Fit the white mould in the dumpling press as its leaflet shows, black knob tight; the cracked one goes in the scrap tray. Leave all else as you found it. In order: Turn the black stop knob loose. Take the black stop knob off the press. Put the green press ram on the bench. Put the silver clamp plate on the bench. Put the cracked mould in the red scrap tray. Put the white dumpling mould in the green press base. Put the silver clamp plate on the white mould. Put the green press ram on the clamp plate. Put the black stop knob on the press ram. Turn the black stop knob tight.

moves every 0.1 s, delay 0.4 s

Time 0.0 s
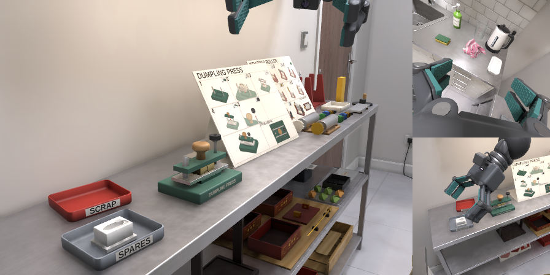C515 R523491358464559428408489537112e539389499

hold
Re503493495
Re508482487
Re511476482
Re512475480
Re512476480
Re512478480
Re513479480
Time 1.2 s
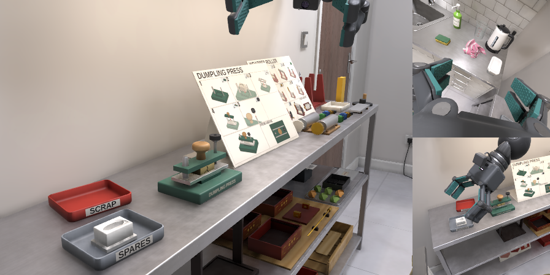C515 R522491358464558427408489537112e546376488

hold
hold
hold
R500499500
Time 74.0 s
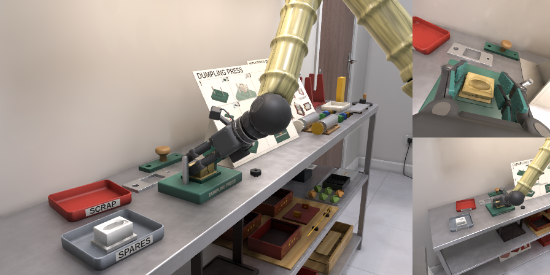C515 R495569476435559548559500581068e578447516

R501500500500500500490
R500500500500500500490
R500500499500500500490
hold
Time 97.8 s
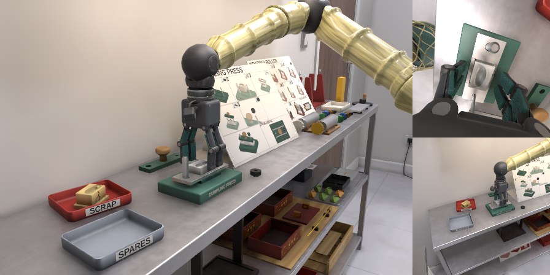C515 R496567476499600500420499560070e580480559

R489493520498523516500
R489492520498523516500e519494506
R489492520499523516500e516495504
R489493521499523516500e513493502
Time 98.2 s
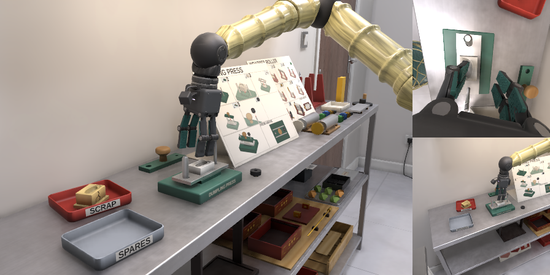C515 R492561483482598500439489579060e589477562

R489495520498523516500
R489497520498523516500
R489502520499523515500
R489505521499523515500
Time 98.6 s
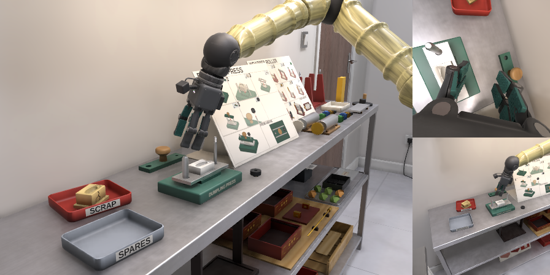C515 R487557492460592507474482595060e597474565

R489509521499523516500
R490514521499523516500
R490516519499522514500
R491517517499519513500e480513498
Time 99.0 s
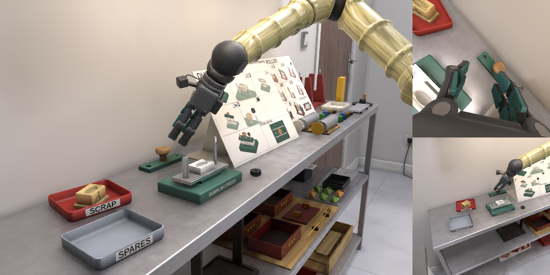C515 R482556501445581520512484598060e599471564

R494513512499514510500
R497508508500509506500
R499503503
R499500499501501501500
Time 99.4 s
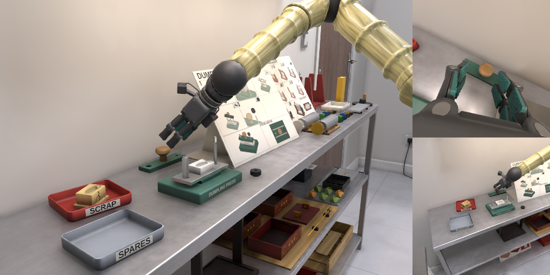C515 R477561510438569538547494588060e594473563

R500500499
hold
R499501501500500500495
R495506504
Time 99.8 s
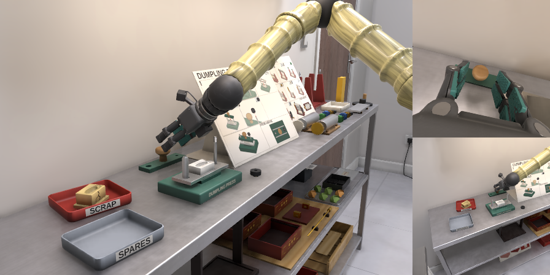C515 R475565514437563546559500581060e589477563

R491513507
R488517509
R487517510
R489514509
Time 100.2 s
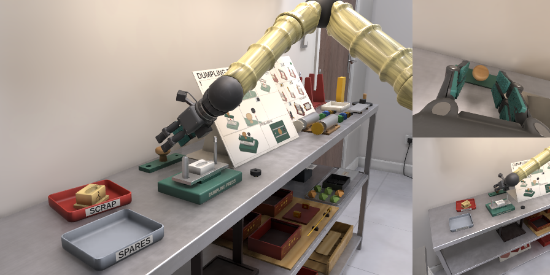C515 R475566514437562546559500580055e589477562

R492511506500500500500
R496505503
hold
hold
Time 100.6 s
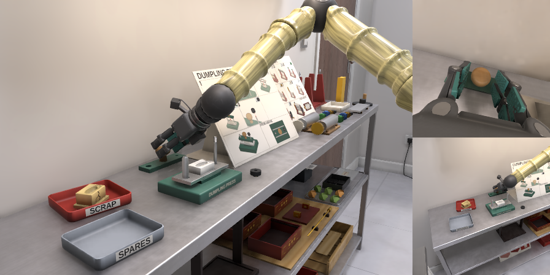C515 R470572517437562547559500580055e585481563

R500500499500500500460
R500500500500500500460
R500500500500500500460
R500500500500500500490
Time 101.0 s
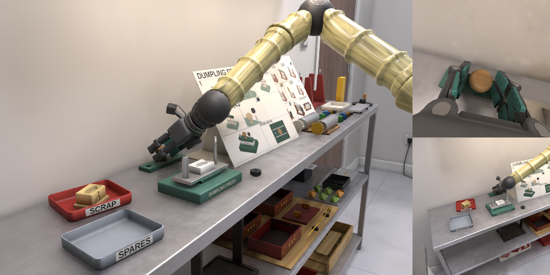C515 R468575519437562547560500580055e583483563

R500500500500500500490
R500500500500500500490
hold
hold
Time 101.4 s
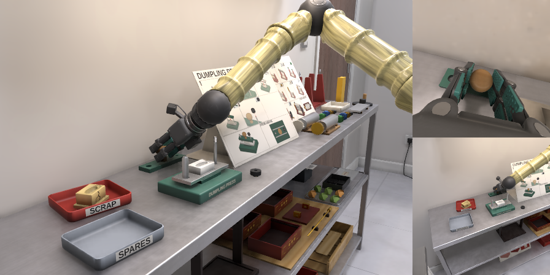C515 R468575519437562546559500580041e583483563

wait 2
R500490499
R501479498
R506464490
R512456480
R519460468
R523469461
R525475459
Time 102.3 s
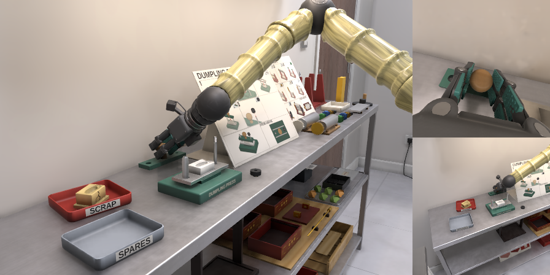C515 R468571519437563546559500580040e585481563

R525475458
R526475457500499500500
R525475458
R525476459
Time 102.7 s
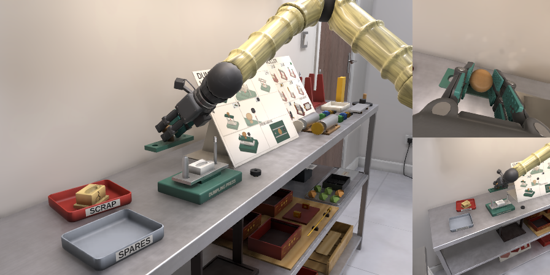C515 R476556507437562546559500580040e590471559

R524479461
R519487468
R514497477
R507507487
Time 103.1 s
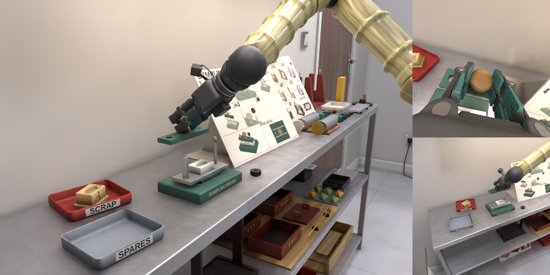C515 R487546489437562546559500581040e591462551

R503511495
R501508499
hold
hold
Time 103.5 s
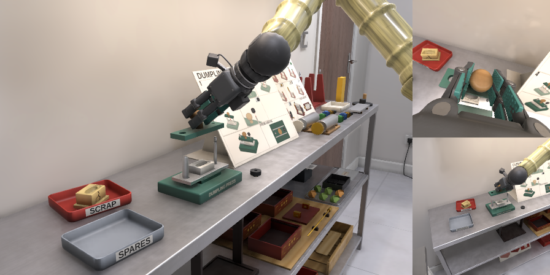C515 R496541476437563546559500581040e591455543

hold
R501500499
R501502499
R501503499
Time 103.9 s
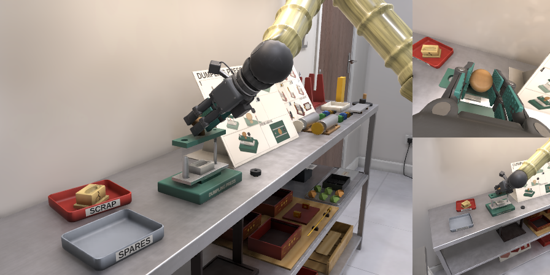C515 R497544475437563546559500581040e589455542

R501503499
R501503499
R501503499
R500502500
hold
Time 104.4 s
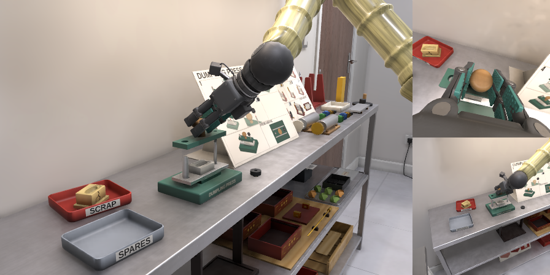C515 R497545475437563546559500581040e588456541

hold
hold
hold
R501504499
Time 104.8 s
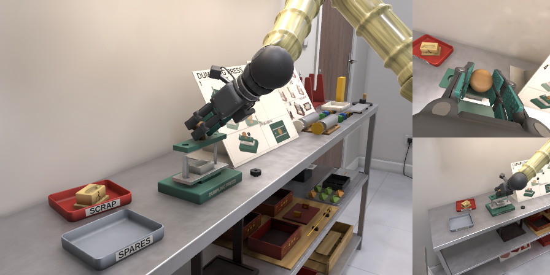C515 R497547475437563546559500581040e587456541

R501510499
R500516499
R500519500
R501518500
R501515499
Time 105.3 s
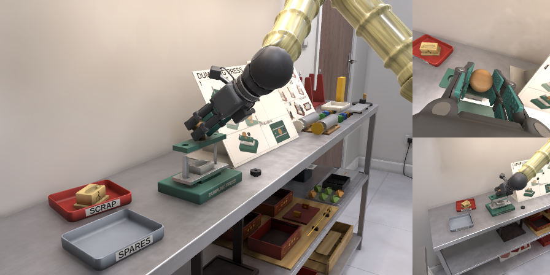C515 R497548475437563546559500581040e587456541

R501511499
R501508499
R501504499
hold
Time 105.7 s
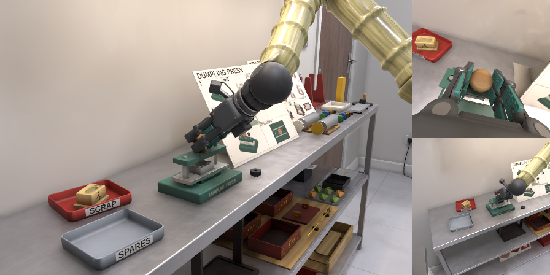C515 R497556475437562546559500581040e582459541

hold
R500501500500500499514
hold
R500501500500500500500
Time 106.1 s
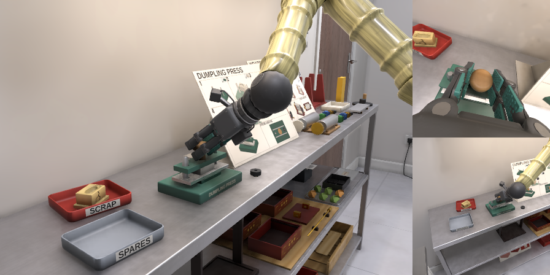C515 R497559475437562546559500581040e580460540

hold
hold
hold
R505493496
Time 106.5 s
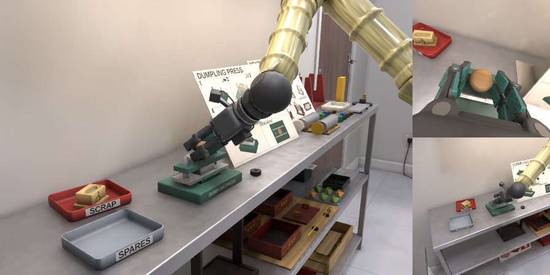C515 R497560475437563546559500581055e579460540

R510486493
R515480490500499499500
R518479490500497498493
R518487497499493494500
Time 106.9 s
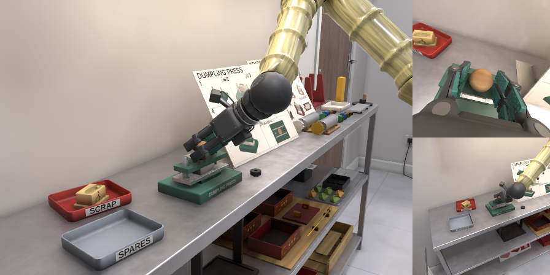C515 R497560475437563546559500581055e579461540

R517497505499488489500
R517504513498484485500e530517540
R518507516498481483500e533524545
R519508517498480482500
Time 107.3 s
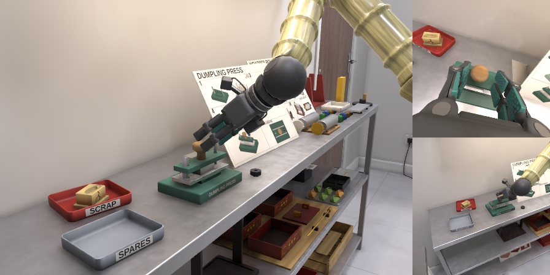C515 R504552471437564544556498583048e585456540

R519508517498480481500
R518508516498480481500
R518509516498480482500
R519511517498481482500
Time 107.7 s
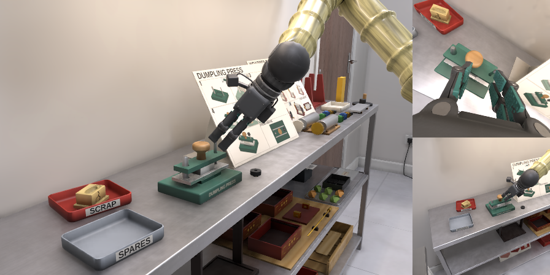C515 R512553477444578528532490594048e598462555

R519513517498481482500
R519516517498480481500
R518518517499480482500
R517517516499482483500
